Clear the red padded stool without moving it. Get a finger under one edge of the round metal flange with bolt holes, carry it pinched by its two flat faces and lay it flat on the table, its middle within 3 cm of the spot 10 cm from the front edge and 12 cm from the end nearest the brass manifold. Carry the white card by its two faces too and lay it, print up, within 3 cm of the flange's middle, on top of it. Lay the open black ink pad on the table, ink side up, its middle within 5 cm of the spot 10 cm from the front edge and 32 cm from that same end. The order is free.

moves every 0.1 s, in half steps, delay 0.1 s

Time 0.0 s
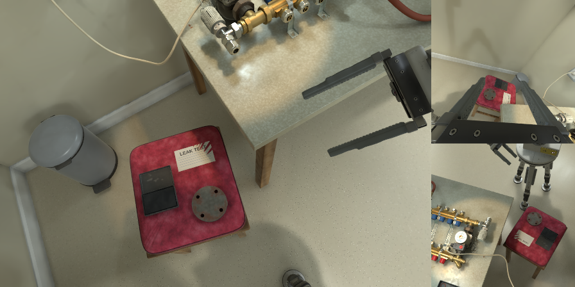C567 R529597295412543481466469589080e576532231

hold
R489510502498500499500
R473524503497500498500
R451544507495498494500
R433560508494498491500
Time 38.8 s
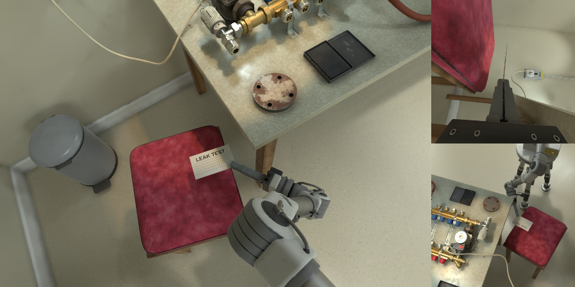C567 R490693314413505548496400503001e505619258

R485384487
R491384489500496503500e482404474
R496382492e488404472
R506384499e497410473
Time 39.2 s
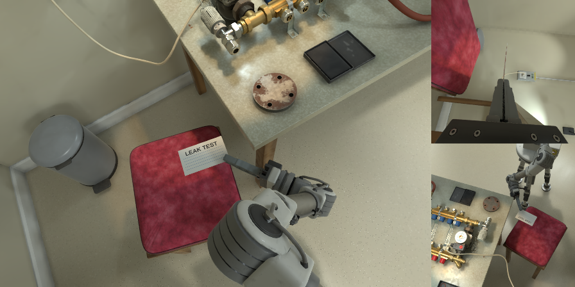C567 R488670311412504546496400503001e501599253

R516390509500500503500e517406487
R521412515e535418503
R526434519e547428514
R526456519502502501500e549444518
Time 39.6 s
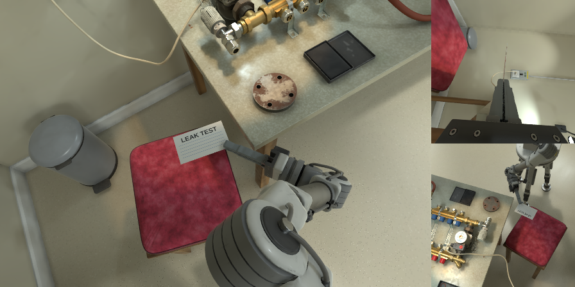C567 R491652314412503547497400502001e506582253

R525464520e552454520
R538462530502502501500e572446527
R557456544e582444530
R578460559501504498500e587458533
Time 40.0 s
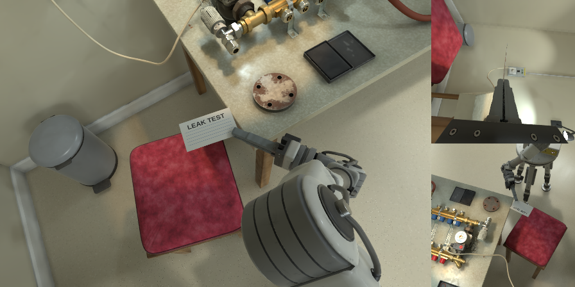C567 R499644319412502548498400502001e519572257

R588472566498504496500e581476534
R597486567498504496500e572496537
R599496564496504495500e559514538
R599506561496502495500e558524539
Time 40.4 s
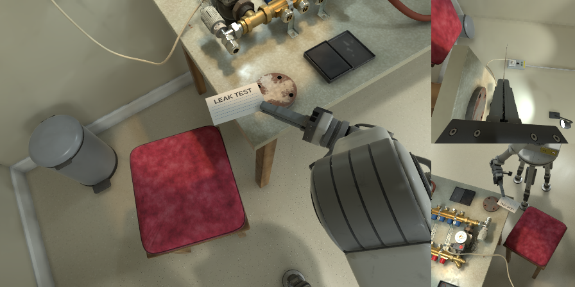C567 R517641332414505550495400503001e533570265

R597512560496500495500e574520538
R584516551496500495500e571520534
R566520538497500493500
R542528523
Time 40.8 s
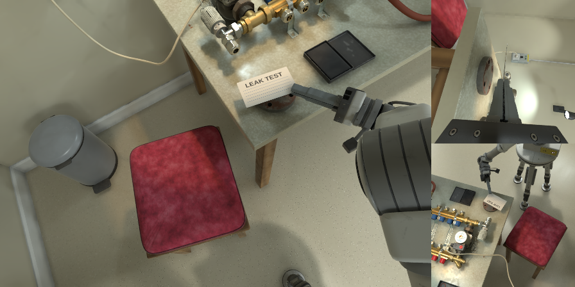C567 R533643342414510550492400505001e546574271

R525538513
R511534505
R503526502500502500534
R500514500
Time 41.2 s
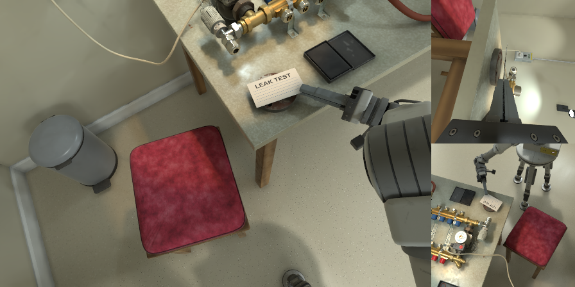C567 R537650344414511550491401505003e548580274

hold
hold
hold
R500504500
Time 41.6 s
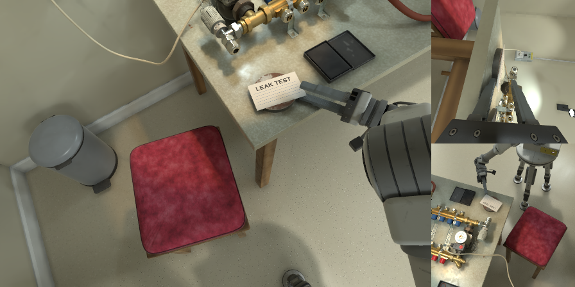C567 R537650344414510550491401505034e548580274

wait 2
R513504492e514496501
R525502486e532488501
R533498482e538482498
R530490482498500499540e534478495
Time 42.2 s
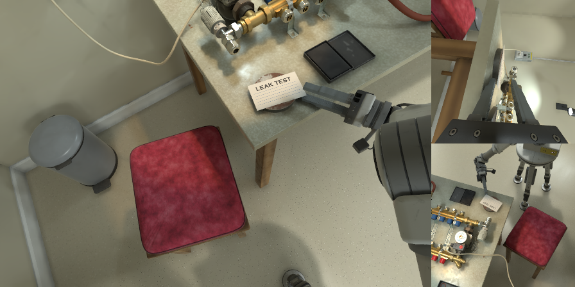C567 R540650342414510551491401505035e553578274

R523472485500498497540
R519454487498498496540
R525452486492500487527
R529454484488500479500
